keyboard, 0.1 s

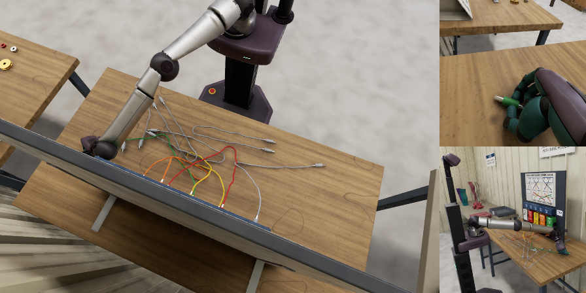R -546 1002 356, -41 88 -24, -50 0 87, 2, tips 18 34 106, 18 58 108, 6 45 63, -10 42 57, -22 42 51. Base. Camera 998, 0 93 37, 100 0 0

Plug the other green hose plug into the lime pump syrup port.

> r5 x2 thumb 0 3 -2 index 1 -2 -2
